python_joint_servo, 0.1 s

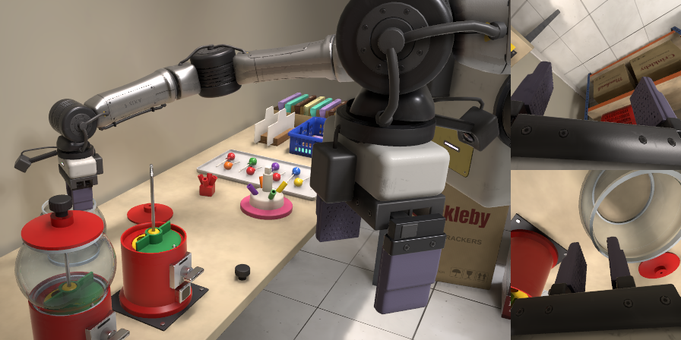R joints 76 40 -88 62 -96 78 8, 646 -356 148, 0 0 -100, 25 -97 0, 28. L joints -22 119 28 113 115 -82 34, 423 398 426, 0 0 -100, 0 100 0, 94. Torso joints 365. Base. Camera 628 731 649, -29 -88 -38, -95 30 4
right.servo_j([1.324, 0.692, -1.535, 1.077, -1.680, 1.368, 0.144])
right.gripper.move(0.028)
left.servo_j([-0.390, 2.069, 0.487, 1.981, 2.011, -1.434, 0.596])
left.gripper.move(0.094)
torso.move(0.365)
base.move(0.000, 0.000, 0.000)

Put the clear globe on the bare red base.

right.servo_j([1.305, 0.636, -1.538, 0.976, -1.681, 1.351, 0.092])
right.gripper.move(0.000)
left.servo_j([-0.390, 2.069, 0.487, 1.982, 2.012, -1.434, 0.597])
